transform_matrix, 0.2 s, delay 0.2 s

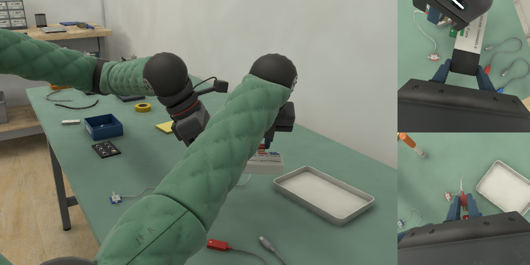R 806 349 142, 0 50 -87, 100 -1 0, 17. L 706 270 136, 50 0 -87, 0 -100 -1, 57. Camera 717 -423 500, -6 91 -40, 100 7 0
right matrix: 0.007 1.000 0.001 0.806 0.867 -0.006 0.498 0.349 0.498 -0.002 -0.867 0.142; gripper: 0.017
left matrix: 0.866 -0.005 0.500 0.706 -0.007 -1.000 0.003 0.270 0.500 -0.006 -0.866 0.136; gripper: 0.057

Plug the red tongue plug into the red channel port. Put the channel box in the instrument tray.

right matrix: 0.000 1.000 -0.005 0.804 0.864 0.002 0.504 0.345 0.504 -0.004 -0.864 0.144; gripper: 0.000
left matrix: 0.865 -0.003 0.502 0.706 -0.006 -1.000 0.004 0.271 0.502 -0.007 -0.865 0.137; gripper: 0.048
